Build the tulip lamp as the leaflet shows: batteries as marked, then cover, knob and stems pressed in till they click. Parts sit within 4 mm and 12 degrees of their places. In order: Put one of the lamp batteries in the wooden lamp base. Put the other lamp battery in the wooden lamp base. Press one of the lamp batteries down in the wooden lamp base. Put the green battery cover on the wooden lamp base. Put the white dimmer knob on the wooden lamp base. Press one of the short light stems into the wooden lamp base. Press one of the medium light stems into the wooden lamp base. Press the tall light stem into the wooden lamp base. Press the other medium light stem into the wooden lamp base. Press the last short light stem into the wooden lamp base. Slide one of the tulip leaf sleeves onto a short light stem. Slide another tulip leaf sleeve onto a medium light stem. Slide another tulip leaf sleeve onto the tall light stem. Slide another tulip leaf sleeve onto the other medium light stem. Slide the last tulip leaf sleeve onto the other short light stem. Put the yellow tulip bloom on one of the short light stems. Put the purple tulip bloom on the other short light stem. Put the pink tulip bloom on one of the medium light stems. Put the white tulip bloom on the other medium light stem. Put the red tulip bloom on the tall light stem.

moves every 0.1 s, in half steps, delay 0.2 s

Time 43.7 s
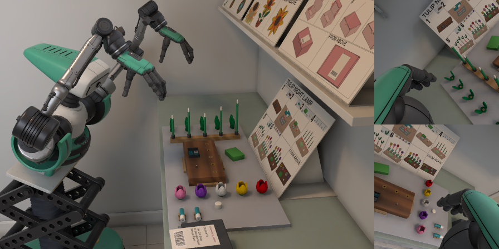C524 R470597536500600500599500483096t515488623i521606624m504606625r487607622l472604602e402606496 L492601644499600500401499517096t515512623i521394624m504394625r487393622l472396602e439607706

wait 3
R500502500e495496497 L500502500e497494505
Re492490494 Le494490508
Re488486492 L500500500e492486510
Re488486492 Le492486510
Re486484493 Le490484512
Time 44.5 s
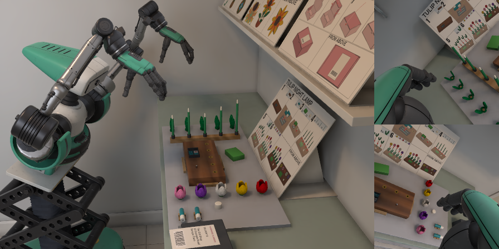C524 R471597536500600500599500483096t515488623i521606624m504606625r487607622l472604602e401605496 L492601643499600500401499517096t515512623i521394624m504394625r487393622l472396602e438606707

R502502500e484480491 Le489480513
Re483478489 L500502500e487476513
Re481476490 L500502500e485474516
Re479474490 Le483472516
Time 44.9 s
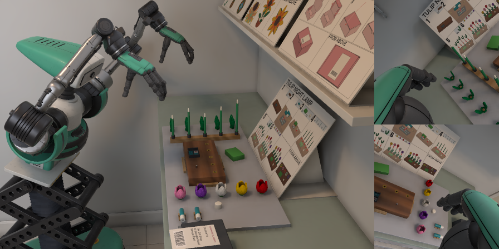C524 R471598536500600500599500483096t515488623i521606624m504606625r487607622l472604602e398602494 L492601643499600500401499517096t515512623i521394624m504394625r487393622l472396602e436603709

Re477470491 Le483470514
Re477468491 Le483468514
Re477466491 Le483466514
Re477466491 Le481464515
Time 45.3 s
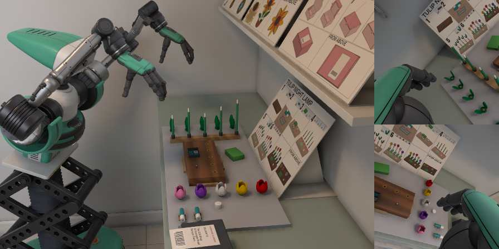C524 R471598536500600500599500483096t515488623i521606624m504606625r487607622l472604602e395596492 L492601644499600500401499517096t515512623i521394624m504394625r487393622l472396602e433597712

Re476464493 Le482464512
Re478466495 Le484466512
Re480468494 Le484466510
Re482470494 Le486466509
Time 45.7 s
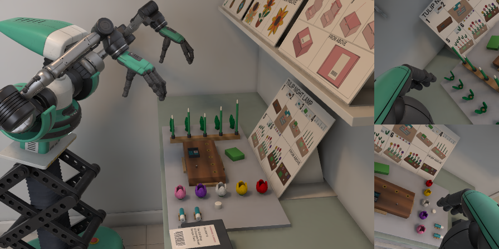C524 R471598536500600500599500483096t515488623i521606624m504606625r487607622l472604602e389587490 L492602644499600500401499517096t515512623i521394624m504394625r487393622l472396602e428589715

Re483466496 Le486464509
R498500500e481464496 L500498500e485462507
Re483466496 Le487466507
Re485466497 Le487466507
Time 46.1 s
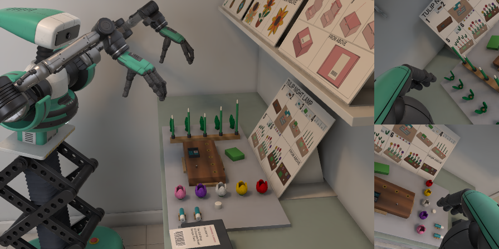C524 R471598536500600500599500483096t515488623i521606624m504606625r487607622l472604602e386582490 L492601643499600500401499517096t515512623i521394624m504394625r487393622l472396602e426583716

R500498500e485464497 Le487464507
Re485464497 Le489462505
Re485464497 Le489462505
Re487464499 Le491464504
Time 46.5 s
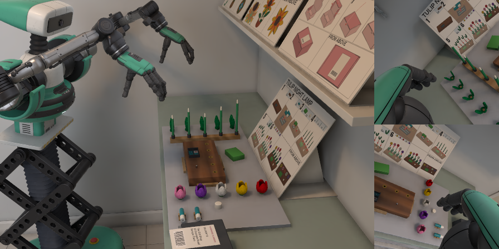C524 R471598536500600500599500483096t515488623i521606624m504606625r487607622l472604602e383575489 L492601643499600500401499517096t515512623i521394624m504394625r487393622l472396602e424576718

Re487464499 Le491464504
R500498500e489464498 L500498500e491464504
Re491468498 Le493466504
Re494474499
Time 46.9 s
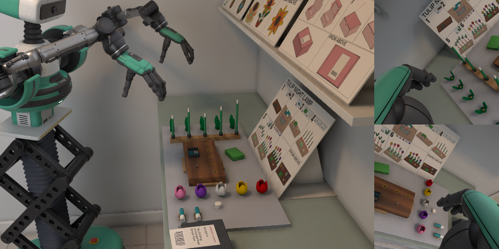C524 R471598536500600500599500483096t515488623i521606624m504606625r487607622l472604602e381568489 L492601643499600500401499517096t515512623i521394624m504394625r487393622l472396602e422569718

Re494480499 L500498500e496480501
R498500500e496484499 Le496482501
Re496486499
R500496500
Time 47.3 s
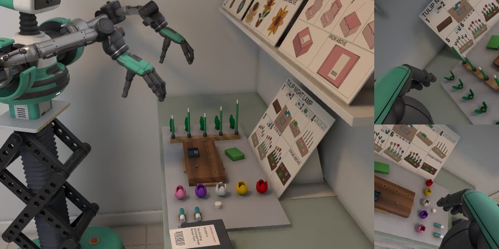C524 R470598536500600500599500483096t515488623i521606624m504606625r487607622l472604602e379562489 L492601643499600500401499517096t515512623i521394624m504394625r487393622l472396602e420562719

Re498492500 Le498492500
R500496500
hold
hold
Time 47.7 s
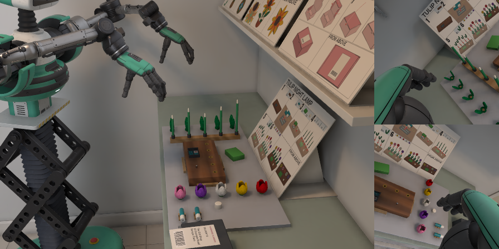C524 R470598536500600500599500483096t515488623i521606624m504606625r487607622l472604602e379560489 L492601643499600500401499517096t515512623i521394624m504394625r487393622l472396602e420561719

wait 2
Rm500498500
Ri498500500m500481499r500489501l500498501
Ri496500500m500456485r500458494l502476507
Ri495500500m502446462r502437467l506446496
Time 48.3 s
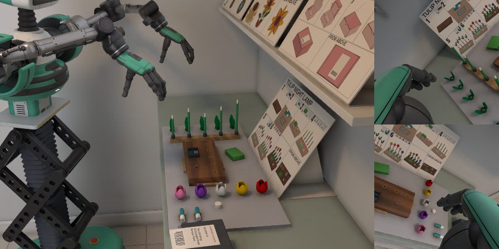C524 R471597536500600500599500483096t515488623i521606624m504606625r487607622l472604602e379560489 L492601643499600500401499517096t515512623i521394624m504394625r487393622l472396602e420560719

Rm502461457r503451448l507440468
Ri498500500m502484470r502479458l505463455
Rl501490466
Rm500499494
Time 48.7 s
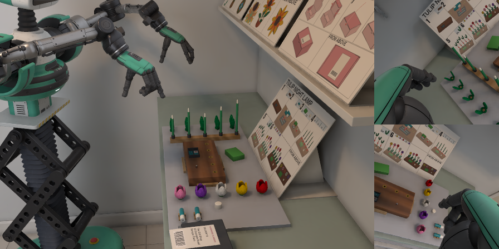C524 R471597536500600500599500483073t515488623i516604624m505548590r489542589l477548596e379560489 L492601643499600500401499517096t515512623i521394624m504394625r487393622l472396602e420560719

Rm500500496r500500498l500502495
Rm500500497r500500498l500501497
R499500506504500501500r500500498l501500498
R500504516513500501500r500500498
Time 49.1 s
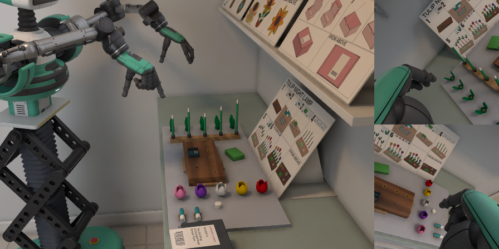C524 R471597536500600500599500483072t515488623i515606624m506544576r490539570l478539562e379560489 L492601643499600500401499517096t515512623i521394624m504394625r487393622l472396602e420560719

R502506528521502501500r500500498
R502506538530502504500
R503506549538504506500r500501499
R502506557547506508500
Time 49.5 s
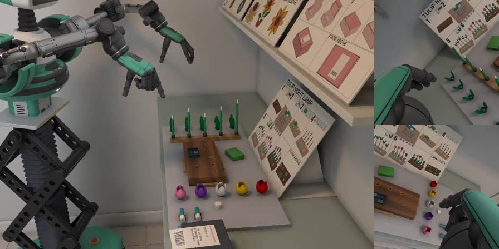C524 R471598540499600508598502482072t515488623i515606624m506544574r490539567l479539560e379560489 L492601643499600500401499517096t515512623i521394624m504394625r487393622l472396602e420560719

R504498565555508508500e509530496
R506490570564510510500
R508482572573514514500
R513470569582518517500
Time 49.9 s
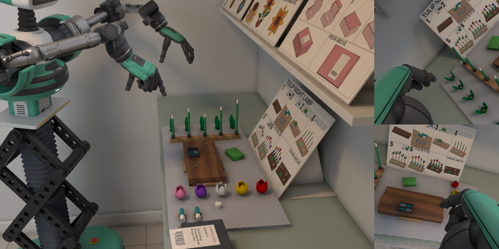C524 R471599552496593537597512481072t515488623i515606624m506544574r490540567l479539560e381564488 L492601643499600500401499517096t515512623i521394624m504394625r487393622l472396602e420560719

R518454562589524521500e505542495 Le500498500
R525440548596528526500e505548497
R535430529603532530500e499546496
R543424507608536533500e500548498
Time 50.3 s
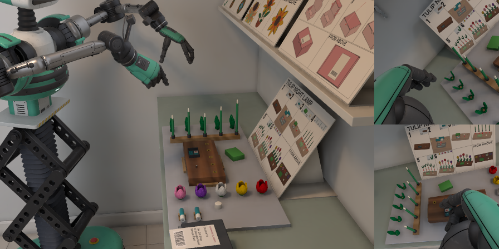C524 R474592568494560580593533482072t515488623i515606624m506544574r490540567l479539560e383570488 L492601643499600500401499517096t515512623i521394624m504394625r487393622l472396602e420560719

R546420486611538539500e491546496
R539432471610534545500e489548496
R531438464607528548500
R522454462602522551500
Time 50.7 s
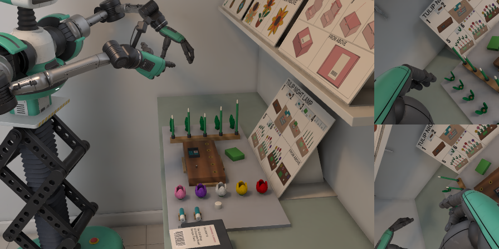C524 R482575571510492599578562497072t515488623i515606624m506544574r490540567l479539560e382579487 L492601643499600500401499517096t515512623i521394624m504394625r487393622l472396602e420560719

R518468459598518554500
R513480458599516560500
R507490459598510564500
R498498464599502566500
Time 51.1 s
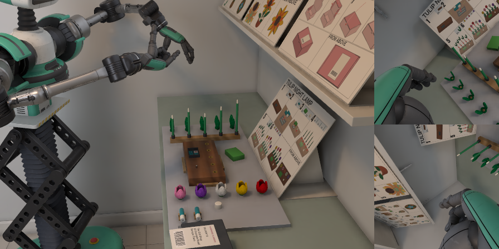C524 R489562562542435563552574542072t515488623i515606624m506544574r490540567l479539560e378588487 L492601643499600500401499517096t515512623i521394624m504394625r487393622l472396602e420560719

R491502471599494568500
R488508474600492570500
R491516471598496572500
R499534457595504577500
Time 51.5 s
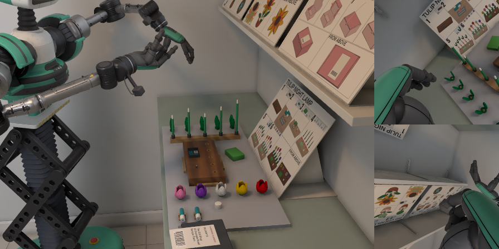C524 R490562554571433521526553581072t515488623i515606624m506544574r490540567l479539560e375593486 L492601643499600500401499517096t515512623i521394624m504394625r487393622l472396602e420560719

R506558443589516585500e478530503
R503578438577524587500e481534506
R488594445564524586500e481536508
R471592453555522582500e481528506
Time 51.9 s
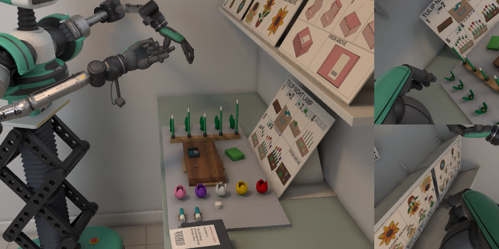C524 R491570544596478486514500599072t515488623i515606624m506544574r490540567l479539560e369597486 L492601643499600500401499517096t515512623i521394624m504394625r487393622l472396602e420560719

R454594467549518581500e481526506
R440588479544516578500e480522504
R428578488539514573500e479520505
R421570493532510569500e480518504
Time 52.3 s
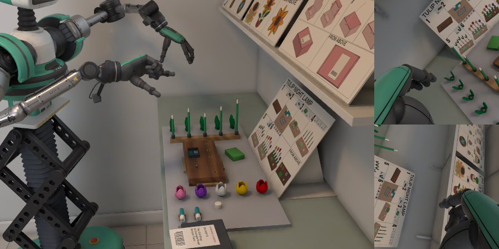C524 R485591534587542476537475590072t515488623i515606624m506544574r490540567l479539560e365603487 L492601643499600500401499517096t515512623i521394624m504394625r487393622l472396602e420560719

R417558496527508566500e482516504
R415550496522506561500e485514505
R417540496519504555500e484512503
R421530497515502548500e486510503
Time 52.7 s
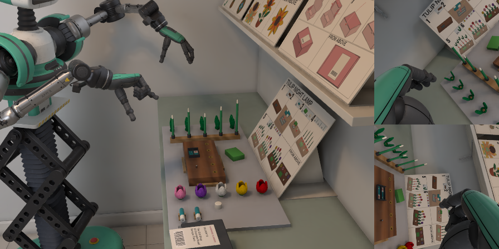C524 R469607533555582486555477580072t515488623i515606624m506544574r490540567l479539560e361607488 L492601643499600500401499517096t515512623i521394624m504394625r487393622l472396602e420560719

R425522496512502544500e488508503
R432516497509500539500e490506502
R442512497507498533500e492502502
R452508496504498528500e494502499
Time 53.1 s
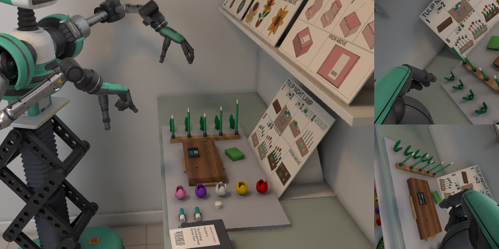C524 R451615532524597495563488577072t515488623i515606624m506544574r490540567l479539560e357609489 L492601643499600500401499517096t515512623i521394624m504394625r487393622l472396602e420560719

R462504496503500522500e496500501
R471502498502500516500
R481502498
R492502500501500504500
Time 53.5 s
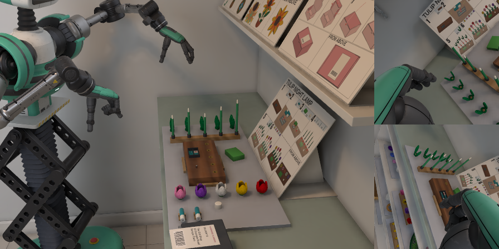C524 R440617532504600499564498577072t515488623i515606624m506544574r490540567l479539560e355610489 L492601643499600500401499517096t515512623i521394624m504394625r487393622l472396602e420560719

R498500500
hold
hold
hold
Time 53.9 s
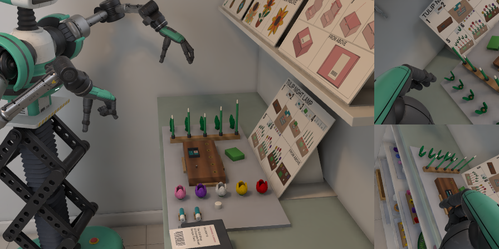C524 R437617532500600500564500577072t515488623i515606624m506544574r490540567l479539560e355610490 L492601643499600500401499517096t515512623i521394624m504394625r487393622l472396602e420560719

B504496501
B510490504
L502500498 B518482506
B525476508
B531470510
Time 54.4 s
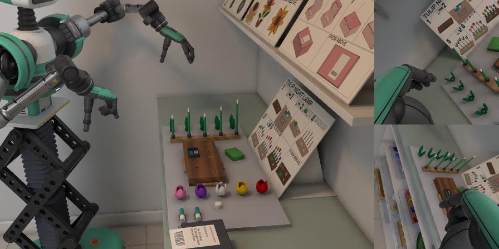C524 R439617530501600500564500577072t515488623i515606624m506544574r490540567l479539560e357610488 L493601643500600499401500516096t515512623i521394624m504394625r487393622l472396602e421560717

B536465513
B540461514
B543458514
B545456515
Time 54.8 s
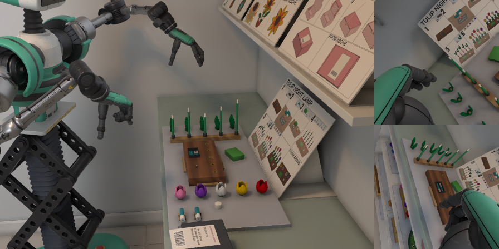C524 R453617518500600500561500579072t515488623i515606624m506544574r490540567l479539560e369610474 L503601631499600500401499513096t515512623i521394624m504394625r487393622l472396602e427560706

B546456515
B545457515
B542460514
B538463513
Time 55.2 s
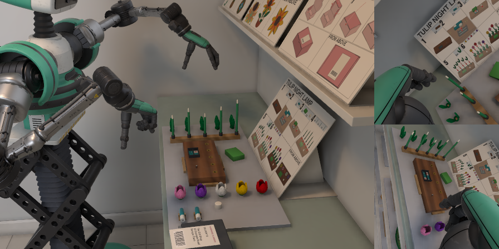C524 R471617501500600500558500581072t515488623i515606624m506544574r490540567l479539560e390610455 L517601617499600500400499509096t515512623i521394624m504394625r487393622l472396602e438560689

B533467511
B527472509
B521479507
B514487505
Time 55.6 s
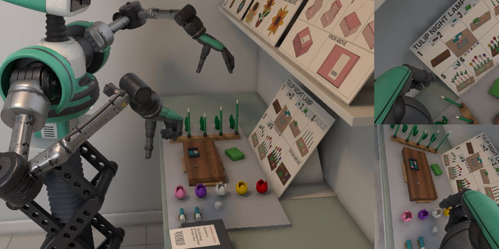C524 R488618489500600500555500583072t515488623i515606624m506544574r490540567l479539560e408610439 L529601606499600500400499506096t515512623i521394624m504394625r487393622l472396602e448560674

B507494503
hold
hold
hold
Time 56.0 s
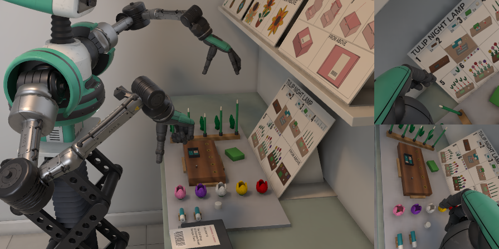C524 R493618485500600500554500584072t515488623i515606624m506544574r490540567l479539560e416610433 L533601602499600500400499504096t515512623i521394624m504394625r487393622l472396602e452560669

hold
hold
hold
hold
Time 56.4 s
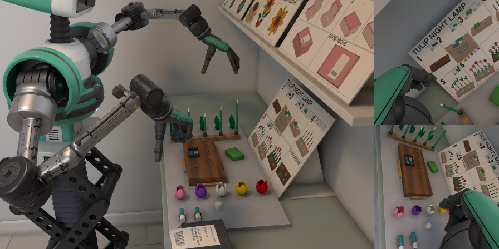C524 R493617485500600500554500584072t515488623i515606624m506544574r490540567l479539560e416610433 L533601603499600500400499504096t515512623i521394624m504394625r487393622l472396602e452560669

hold
E502507
E510529
E521561
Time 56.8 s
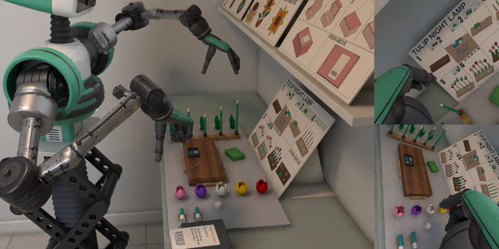C524 R493617485500600500554500584072t515488623i515606624m506544574r490540567l479539560e416610433 L533601603499600500400499504096t515512623i521394624m504394625r487393622l472396602e452560669

E531592
E536608
E534603
E526576
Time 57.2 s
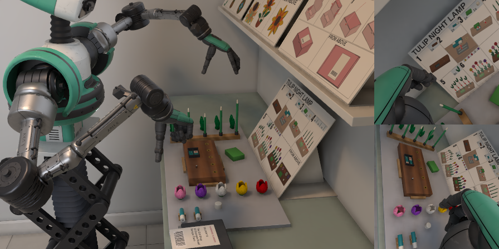C524 R493617485500600500554500584072t515488623i515606624m506544574r490540567l479539560e416610433 L533601603499600500400499504096t515512623i521394624m504394625r487393622l472396602e452560669

hold
hold
hold
hold
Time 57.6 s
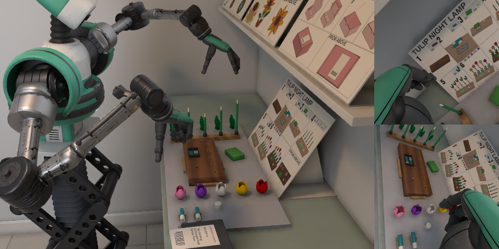C524 R493617485500600500554500584072t515488623i515606624m506544574r490540567l479539560e416610433 L533601603499600500400499504096t515512623i521394624m504394625r487393622l472396602e452560669

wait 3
Lm500502500
Li498500500m500519499r500511501l500502501
Li496500500m500544485r500542494l502524507
Li495500500m501554462r502563467l506554496
Lm502539457r503549448l507560468
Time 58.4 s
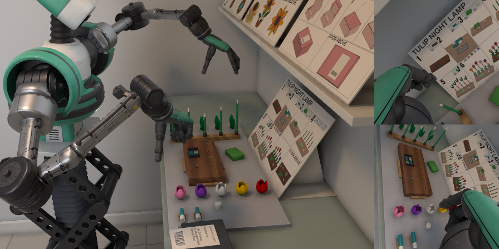C524 R493617485500600500554500584072t515488623i515606624m506544574r490540567l479539560e416610433 L533601603499600500400499504096t515512623i521394624m504400625r488396622l472396603e452560669

Li498500500m502516470l505537455
Lm501504488l501510466
Lm500501494
Li500501500m500500496r500499495l500499494
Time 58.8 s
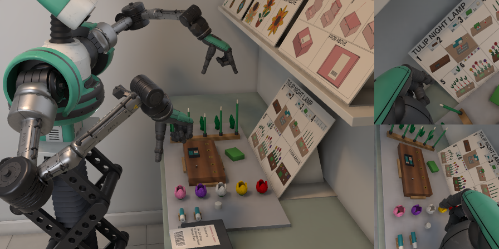C524 R493617485500600500554500584072t515488623i515606624m506544574r490540567l479539560e416610433 L533601603499600500400499504071t515512623i516396624m506456581r490460574l479462576e452560669

R502506500500490500500t500506502i500495502 L489508507500506500500t500494502i500506502
R506518503500474500500t500511502i500489502 L476520518498514500500t500489501i500511501r500500497
R511532507500454500500t500511501i500489501 L457538534496526502500t500489501i500515501
R515544509500436500500t500511500i500488500 L439554548496538502500t500489500i500511500
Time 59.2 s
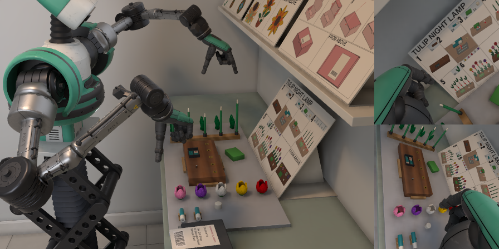C524 R493618485500600500553500585070t515489623i515604624m506544574r490540567l479539560e416610433 L532601603499600500400499506069t515511623i515397624m506456575r490459567l478461560e452560669

R519554510500424500500t500509499i500490499 L428564557496544502500t500489500i500510500
R521558512500416498500t500510500i500488500 L426568559496546504500t500489500i500511500
R521560512500414498500t500511500i500488500e575516533 L424568559494548503500t500489500i500511500
R521560512500414500500t500511500i500488500e572490523 L424568557494548503500t500490500i500511500
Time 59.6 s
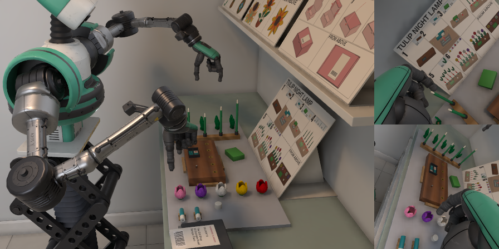C524 R496626486500600500515500599047t515504625i515588625m506544574r490540567l479539560e425611435 L521611611498600498404499529046t515496625i515413626m506456575r490460566l479461560e437570678

R521560510500416500500t500510500i500488500e571472517 L426566557494546503500t500490500i500512500
R519558508500416498500t500509500i500495500e571466519 L431562554496544504500t500491500i500506500
R519560510500416498500t500509500i500495500e568466525 L441552547496538504500t500491500i500506500
R519560510498414498500t500503499i500494499r500500499l500500499e569464531 L459538534498528502500t500497499i500507499m500500499
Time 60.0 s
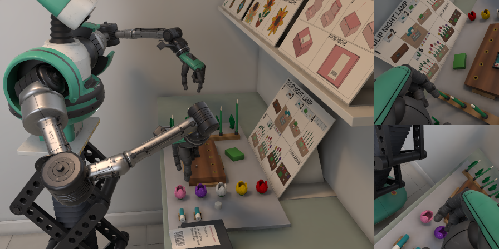C524 R500640489499600500451499587024t515518625i515571625m506544574r490540567l479539560e443609441 L504626624495600494421499561023t515481625i515430626m506456575r490460566l479461560e413583682

R521560510498414500500t501513497i502482496m500500497r500500497l500500498e569464537 L476522520498516502500t501487496i502518495m500500497r500500498l500499498
R521560510500414500500t500501500i500499500m501500500r500500499l500501500e566464541 Lt500499500i500501500m500501500r499500500l500499500
R519556508500420500500t501511498i501493498m500500499r500500499l500501499e560464542 Lt500492499i500505499m500500499r500500499l500500499
R517554508500424500500t499496501i498509502m500500502r500500501l500500501e552464541 Lt499504502i498491502m500500502r500500501l500500501
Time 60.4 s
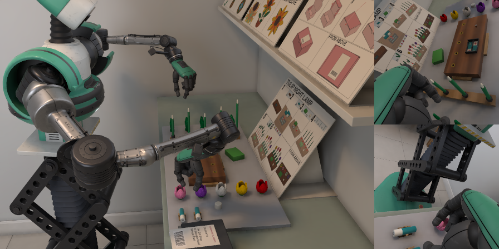C524 R504650490500600500414500551012t516526624i516563624m506544573r490540565l479539559e454604446 L497633630493600493432500573010t516473623i516440624m506456573r490460566l479461559e407586682

R514544505500438498500r500500501e541470534 Lt499502501
R508530505500456498500e530476525 L498500500m500500501
R504514502500476498500e515484513 Lt500501500
Li500499500
